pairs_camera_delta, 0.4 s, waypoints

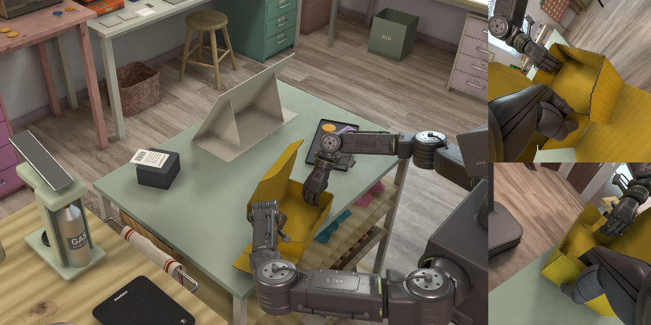R 239 127 1771, 4 73 68, -55 58 -60, 4, tips 13 32 102, 17 48 104, 4 50 104, -10 52 101, -23 51 92. L 86 216 1624, -21 69 69, -56 49 -66, 0, tips 12 -32 103, 18 -42 105, 4 -41 105, -10 -38 101, -23 -42 91. Base. Camera 2027, 1 -78 -62

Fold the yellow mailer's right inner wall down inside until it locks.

R: position x=+2 y=+3 z=-2 rotation rx=-0.1 ry=+1.2 rz=+0.8 grip=-4 thumb thumb_x=+2 thumb_y=+24 thumb_z=-12 index index_x=+0 index_y=-15 index_z=-6 middle middle_x=+0 middle_y=-6 middle_z=-2 ring ring_x=+0 ring_y=-1 ring_z=+0 little little_x=+1 little_y=-3 little_z=-1 | L: position x=-1 y=+4 z=+2 rotation rx=-0.5 ry=+0.3 rz=-0.1 thumb thumb_x=+5 thumb_y=-29 thumb_z=-16 index index_x=-2 index_y=+19 index_z=-10 middle middle_x=-1 middle_y=+8 middle_z=-5 ring ring_x=+0 ring_y=+1 ring_z=-1 little little_x=+0 little_y=+0 little_z=+0
